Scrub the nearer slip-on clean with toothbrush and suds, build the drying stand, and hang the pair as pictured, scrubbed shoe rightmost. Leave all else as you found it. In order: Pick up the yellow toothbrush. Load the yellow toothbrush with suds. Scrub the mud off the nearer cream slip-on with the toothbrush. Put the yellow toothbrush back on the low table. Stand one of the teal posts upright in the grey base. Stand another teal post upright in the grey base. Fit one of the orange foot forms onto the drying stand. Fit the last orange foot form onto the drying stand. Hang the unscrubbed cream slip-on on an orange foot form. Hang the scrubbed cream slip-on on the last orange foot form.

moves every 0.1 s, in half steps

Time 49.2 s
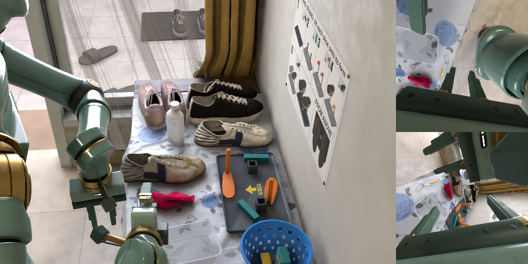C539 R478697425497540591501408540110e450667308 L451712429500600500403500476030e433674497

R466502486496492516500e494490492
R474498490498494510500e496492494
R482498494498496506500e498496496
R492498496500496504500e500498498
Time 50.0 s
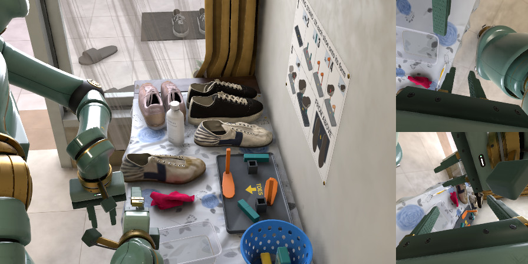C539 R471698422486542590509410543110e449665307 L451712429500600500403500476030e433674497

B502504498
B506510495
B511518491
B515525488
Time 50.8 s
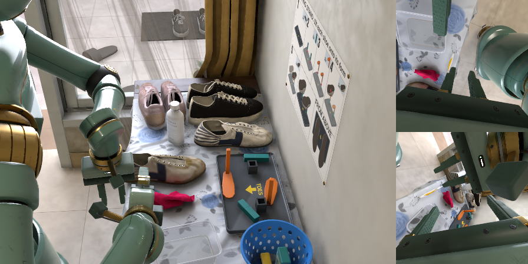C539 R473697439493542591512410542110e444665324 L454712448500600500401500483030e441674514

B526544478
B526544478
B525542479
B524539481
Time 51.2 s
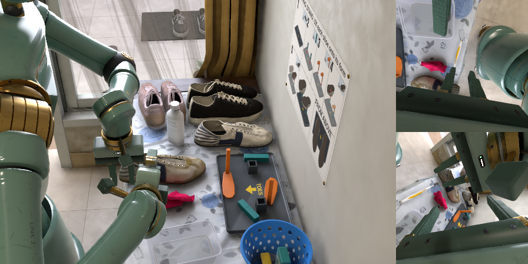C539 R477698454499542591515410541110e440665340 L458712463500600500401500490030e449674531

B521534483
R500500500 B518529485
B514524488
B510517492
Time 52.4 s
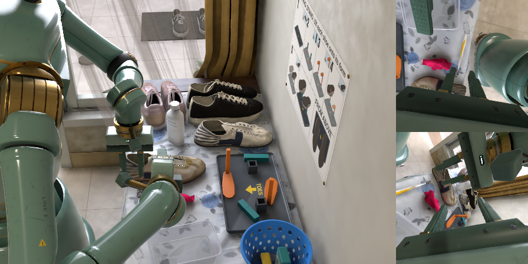C539 R482701463489538592505408538056e441668357 L462718474500599485400499494030e448684547

R522526490518456488470 L500572502472500496500
R516518492514466490500 L500574500482500496500
R510512494510476492500e522528530 L500572500490500498500e442532508
R504506496504488496500e508518520 L500556500
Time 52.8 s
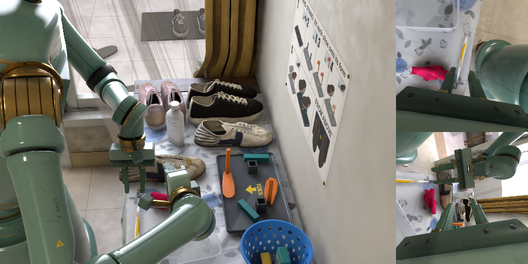C539 R485705462470530591491405528040e447677365 L462734474500597474400499495030e431695551

R502502500 L500538502
L500518502
hold
R500498500500500500500 L498500500
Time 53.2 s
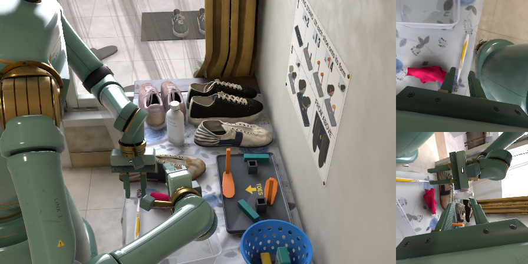C539 R486705462470530590491405529040e447678366 L462738474501597474400500495030e429696551

hold
hold
hold
L502528498
L504558494
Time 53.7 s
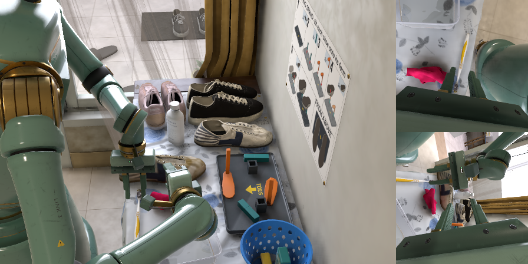C539 R486705462470530590491405529040e447678366 L462740474501597474400500495030e428696551

L502566496500500498500
L502558498
L500548500
L500536500
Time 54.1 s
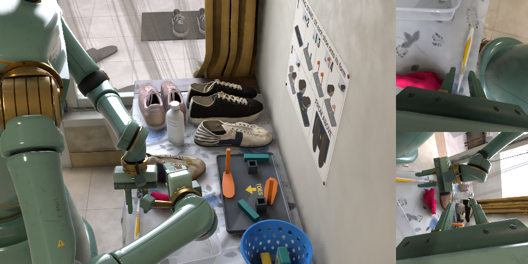C539 R486705462470530590491405529040e447678366 L462752473501597474400500495030e425698549

L498522500
L498512500
hold
hold
hold
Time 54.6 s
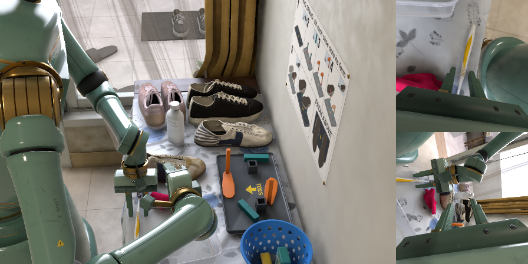C539 R486705462470530590491405529040e447678366 L462755473502597474400500495030e425698549

L498506500500500500470
L498502500
L500500500
hold
hold
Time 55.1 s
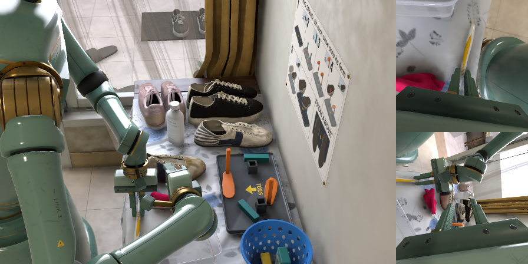C539 R486705462470530590491405529040e447678366 L462755473501597474400500495011e425698549

hold
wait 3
R498500498 L500462500
Re494508504 L500424500
L498404500
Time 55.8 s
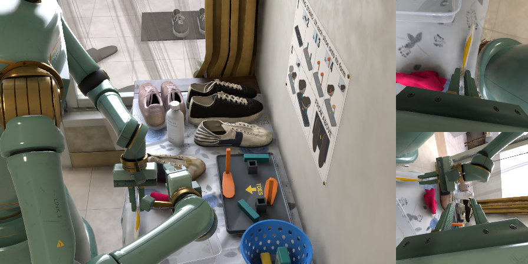C539 R486705461470530590491405529040e447678366 L462750473502597474400500495011e426698550

L500398500
L506400504498500500500
L514408512494500500500
L532424526484498498500
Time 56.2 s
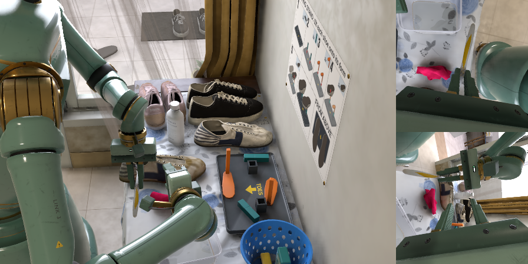C539 R486705461470530590491405529040e446679366 L464727475503596472400501494011e432694552

L552440538476494494500
L564454548472494492500e480494554
L564464550470494490500e472498548
L552476540476494492500
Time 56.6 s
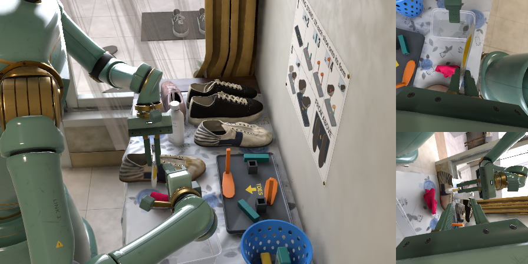C539 R486705461470530590491405529040e446679366 L476716484509588454401505490011e430692563

L534484526484496494500
L518490512492498498500
hold
L500500502
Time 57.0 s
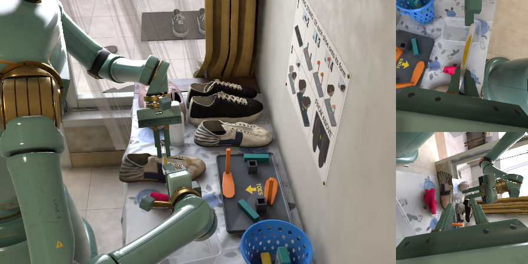C539 R486705461470530590491405529040e446679366 L481714487511585448401506488011e429692566

hold
hold
hold
R494506520
R488512540
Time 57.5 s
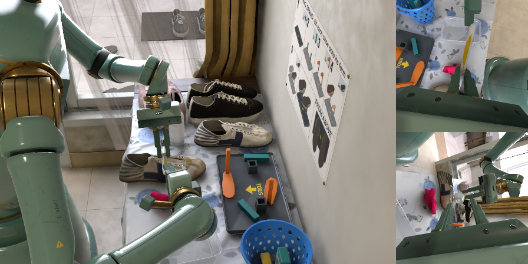C539 R485706463470530590491405529040e447680367 L481714488511585448401506488011e428692566

R484516550
R484516552502500500500
R484516552
R486514548
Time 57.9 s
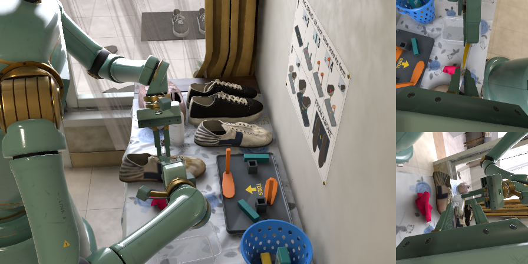C539 R482709474469529591491404528040e446686374 L481714488511585448401506488011e428692566

R488510538
R492508524
R496504510
hold
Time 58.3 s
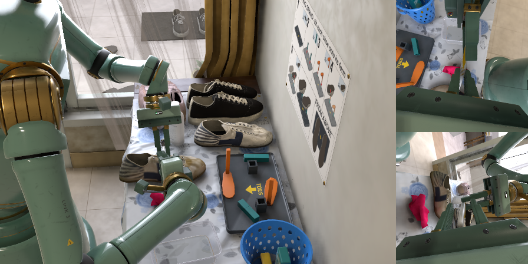C539 R480711480469529591491404528040e446689378 L481714488511585448401506488011e428692566

hold
R500498500500500500460
hold
hold
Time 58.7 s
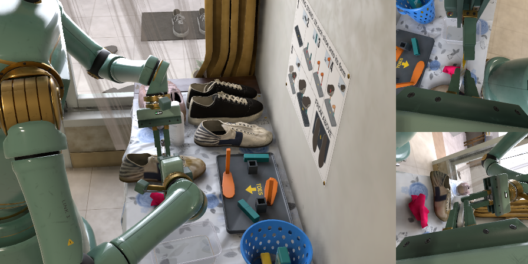C539 R480711480469529591491404528010e446689378 L481714488511585448401506488011e428692566

hold
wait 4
L500498500500500500540
L500498500500500500540
L500498500500500500540
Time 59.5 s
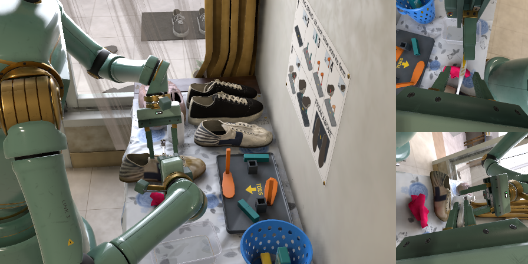C539 R480711480469529591491404528010e447689378 L481714488511585448401506488052e429692566

L498500500500500498540
hold
hold
hold
hold
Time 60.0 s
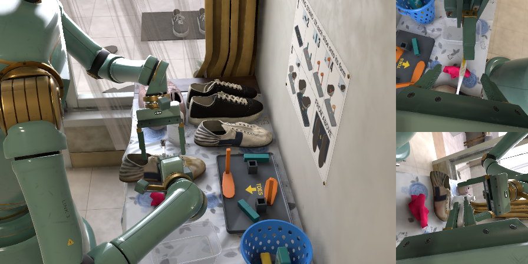C539 R480711480469529591491404528010e446689378 L481714488512584448401507488091e428692566

L496486508500498502500
L492464526500496504500
R500500498500502502500 L488460536504490510500
R500500494498504506500 L482476536506480520500
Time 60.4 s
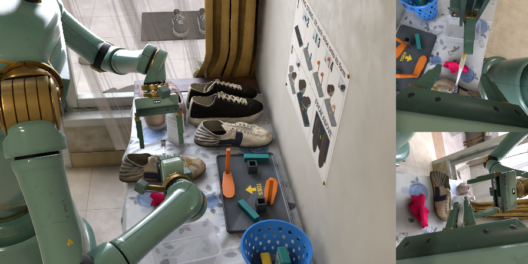C539 R480711480470529591493404528010e446689378 L479708493511586450402502482091e430689571

R504500484492506516500 L478498530510470528500
R508502474484510528500 L476518526512462532500
R514504466480516540500 L476528524514458534500e506492508
R514502460478520546500 L476532524516458534500e506492506
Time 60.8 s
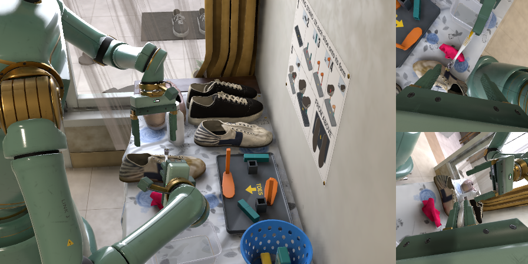C539 R483712474471532590518409538010e448685373 L474712499503592460413482454091e431685575

R516504456476522548500 L476532524518458532500e510488508
R516504454474522550500 L476530524520456530500e510488508
R516504454474522550500 L476530524520454530500
R516504454476524550500 L474530524522454528500
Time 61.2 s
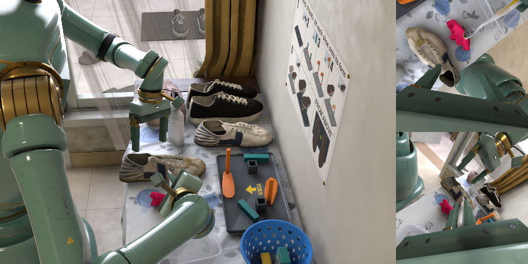C539 R486713465472538588551428547010e451676366 L469718503494595471435474429091e433683577

R516504456476524548500 L474530524522454526500
R516504456476524548500 L476530524524454524500
R516504456476526548500 L476528524524454522500
R516504454476528548500 L476528524526454520500
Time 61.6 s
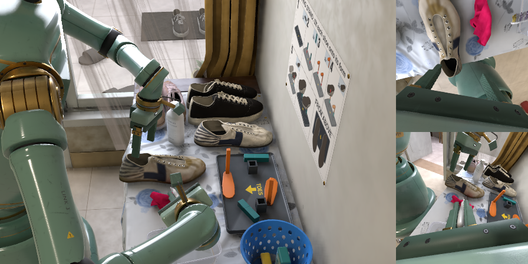C539 R490714454474544586584466543010e454668360 L464726509484598485473481406091e435680578

R516502454476528548500 L476528524526454518500e508494498
R516502454478528548500 L478526522526456516500e508496498
R516504456478528546500 L480522518522464512500e510494498
R516504456478530546500 L486514514516476508500e508494498
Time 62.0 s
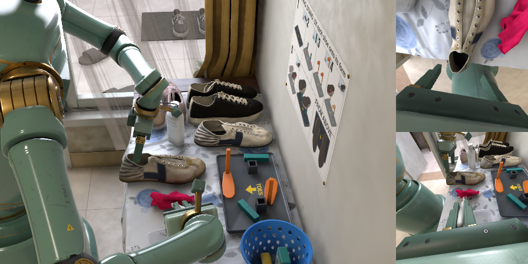C539 R494715445475549584596504526010e456659356 L459731513476597496503497400091e437679578

R516502454478532546500 L492508508510486506500
R516504454478532546500
R516506456478532544500 L498500500
R516506458478530544500
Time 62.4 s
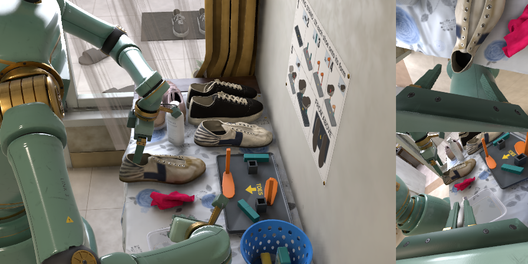C539 R497716435477554581592539499010e457652354 L459732514474597498507500400091e438679578

R514518464482528538500
R514538474486522528500
R510556486490514518500
R506564496
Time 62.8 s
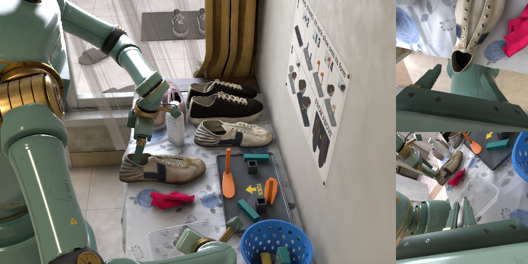C539 R500726430477557579581556483010e458655355 L459732514474597498507500400091e438679578

R502558498498502502500
R498542496e504522512
R496528494
R494522494
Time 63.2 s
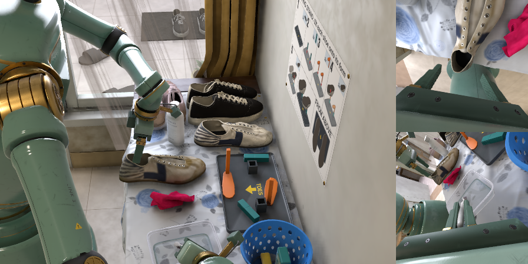C539 R500732429477554581580557484010e459661358 L458732514474597498507500400091e438679578

R494520496
R494518500
hold
hold
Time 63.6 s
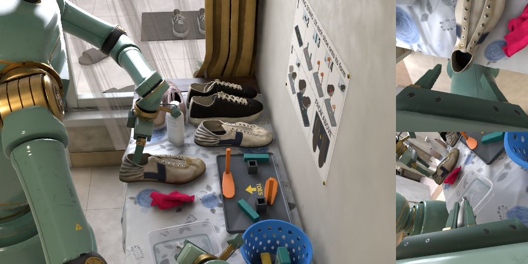C539 R500733429477553581580558485010e459662359 L458732514474597498507500400091e438679578

R498514506 L504536500
R500512510 L506572500
R498510506 L504584500
R494508498 L502572498500498498500
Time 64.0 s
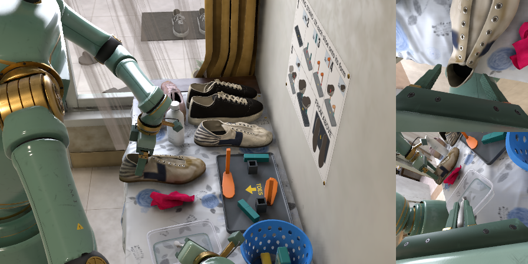C539 R500733430476554581580558485010e459662359 L459744514473596498507500400091e434684575

R492500492 L502550500
R490488490 L502528500
R494460494 L500512500
R500434506498500500500
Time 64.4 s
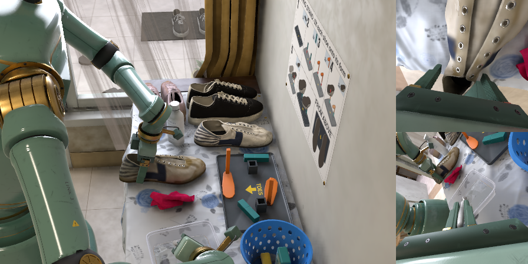C539 R499729429478557579581556482010e458657356 L459751514474597498508500400091e431687572

R502432526502506506500
R502446546504512512500 L500500500
R504470570504520520500
R505492590506526526500
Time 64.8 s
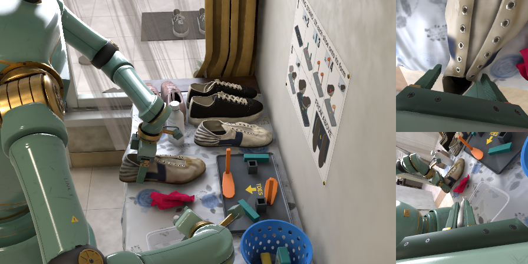C539 R500718441480553582572565475010e459653355 L459751514474597498508500400091e431687572

R505504600506530530500
R505506602506530530500
R503508604506530530500e520550540
R505510604508530532500e524548544
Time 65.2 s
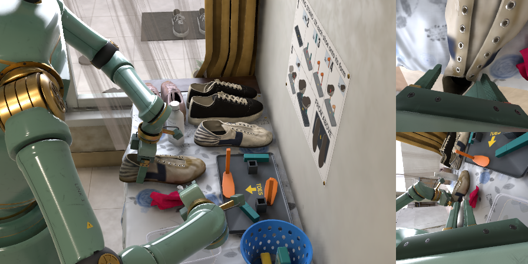C539 R501719460486547587551579466010e463665363 L459751514474597498508500400091e431687572

R505510604508528532500
R505510602508528532500
R505508598510526532500
R505508590510524530500
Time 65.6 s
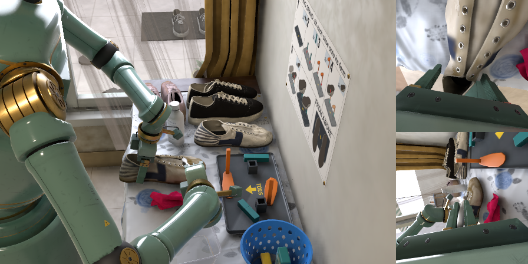C539 R502721485494537593520592465010e468675374 L459751514474597498508500400091e431687572

R504506568506518522500
R502504544504512514500
R500502522502506508500
hold
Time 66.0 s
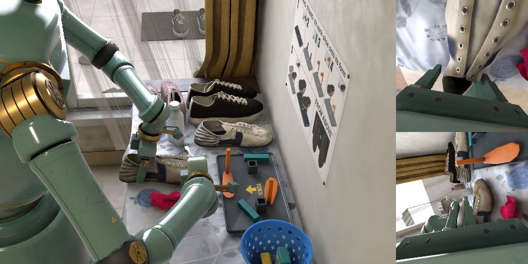C539 R503722493497534594509594467010e469680381 L459751514474597498508500400091e431687572

R500500500
hold
R498504500 L500500500500500500460
R498522506500506500500 L500500500500500500460
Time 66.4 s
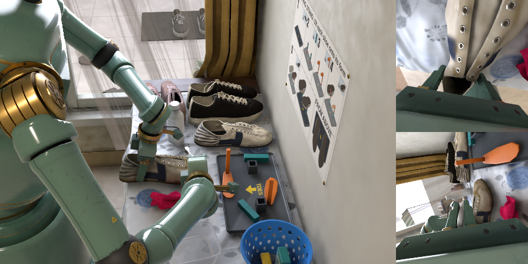C539 R503723493498534594508594467010e469680381 L459752514474597498508500400069e431687572

R498542512500512500500 L498498500500500500460
R498546510500512500500 L498498500500500500490
R498536506500508498500 L500498500500500500490
R500526502 L500498500500500500490
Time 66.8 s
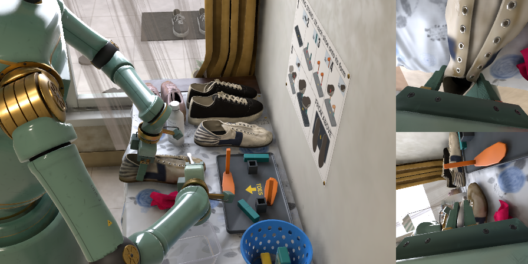C539 R503732495504533594506594466010e465686385 L459751514474597498508500400069e431687572

R500520500
R500512500
R498512500
hold
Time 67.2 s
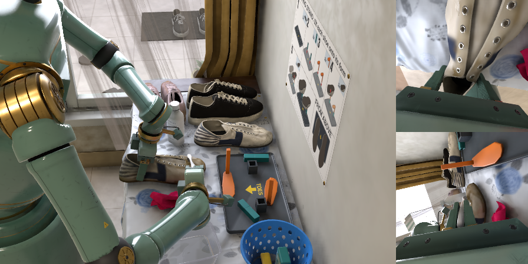C539 R503733495504531595506595469010e462688386 L459751514474596498508500400069e431687572

hold
hold
R500504496
R500502492
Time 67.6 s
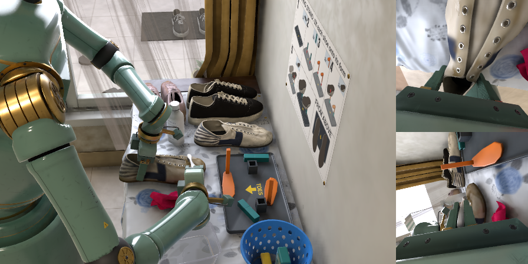C539 R503733495505531595506595468010e462688386 L459751514474597498508500400069e431687572

R500502490
R500500490
hold
hold
